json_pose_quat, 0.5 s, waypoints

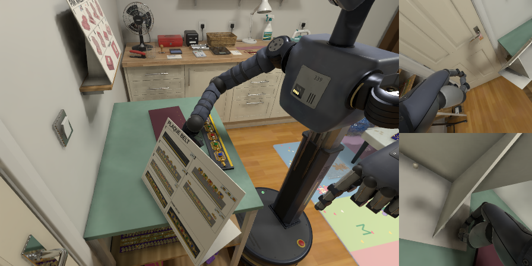R 577 -165 18, 0 0 -100, 100 0 0, 0, tips 15 35 125, 16 58 125, 6 44 72, -10 40 63, -21 39 57. L 397 384 414, 0 0 -100, -100 0 0, 0, tips 33 -78 94, 28 -110 121, 5 -40 64, -10 -38 59, -22 -37 55. Base. Camera 729 474 718, -31 -72 -62, -93 37 3
{"right": {"position": [0.577, -0.165, 0.018], "rotation": [0.002, 0.707, 0.707, -0.002], "gripper": 0.000, "thumb": [0.015, 0.035, 0.125], "index": [0.016, 0.058, 0.125], "middle": [0.006, 0.044, 0.072], "ring": [-0.010, 0.040, 0.063], "little": [-0.021, 0.039, 0.057]}, "left": {"position": [0.397, 0.384, 0.414], "rotation": [0.002, -0.707, 0.708, 0.000], "gripper": 0.000, "thumb": [0.033, -0.078, 0.094], "index": [0.028, -0.110, 0.121], "middle": [0.005, -0.040, 0.064], "ring": [-0.010, -0.038, 0.059], "little": [-0.022, -0.037, 0.055]}, "base": [0.000, 0.000, 0.000]}

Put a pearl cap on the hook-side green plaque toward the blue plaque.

{"right": {"position": [0.540, -0.185, 0.065], "rotation": [0.002, 0.707, 0.707, -0.001], "thumb": [0.017, 0.047, 0.121], "index": [0.018, 0.048, 0.122], "middle": [0.006, 0.044, 0.066], "ring": [-0.010, 0.040, 0.058], "little": [-0.020, 0.039, 0.053]}, "left": {"position": [0.398, 0.384, 0.413], "index": [0.028, -0.109, 0.122], "middle": [0.006, -0.040, 0.065], "ring": [-0.010, -0.038, 0.058]}}
